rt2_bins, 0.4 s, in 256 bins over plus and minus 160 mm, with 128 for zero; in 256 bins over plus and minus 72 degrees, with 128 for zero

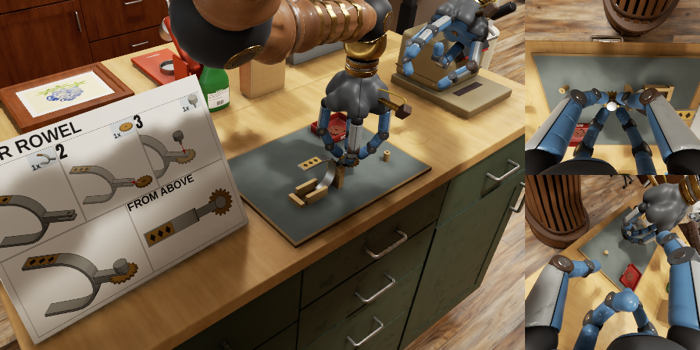R 594 -386 1074, -13 71 -70, 98 18 0, 65, tips 0 -42 179, 109 0 179, 0 42 179, 26 0 113. L 552 -149 981, -1 0 -100, -79 62 1, 25, tips 0 23 179, 22 0 179, 0 -22 178, -23 0 179. Camera -65 438 1572, 67 -41 -62, -51 -86 0

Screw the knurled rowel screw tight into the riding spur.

0 128 128 128 128 128 128 171 128 128 128 128 128 128 128 128 128 128 128 128 128 128 128 128 128 207 222 128 128 128 128 128 128 128 128 128 128 128 128
